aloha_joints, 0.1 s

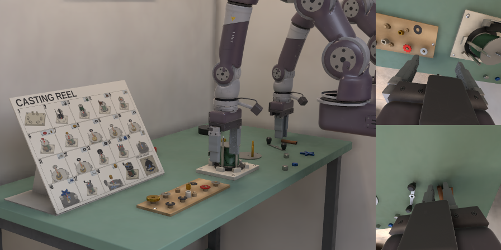R joints 15 44 30 84 0 22 -16, 449 -295 880, -1 1 -100, 0 -100 -1, 24. L joints 12 30 22 118 0 10 -12, 361 251 939, 0 0 -100, 0 -100 0, 94. Torso joints 794. Base. Camera -420 1584 1348, 55 -81 -21, -83 -56 1
[0.206, 0.532, 0.378, 2.065, -0.001, 0.167, -0.205, 1.00, 0.268, 0.760, 0.528, 1.473, 0.007, 0.391, -0.273, 0.26, 0.794, 0.000, 0.000, 0.000]

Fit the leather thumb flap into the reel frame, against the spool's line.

[0.206, 0.532, 0.378, 2.065, -0.001, 0.167, -0.205, 1.00, 0.269, 0.798, 0.534, 1.447, 0.008, 0.369, -0.273, 0.26, 0.794, 0.000, 0.000, 0.000]
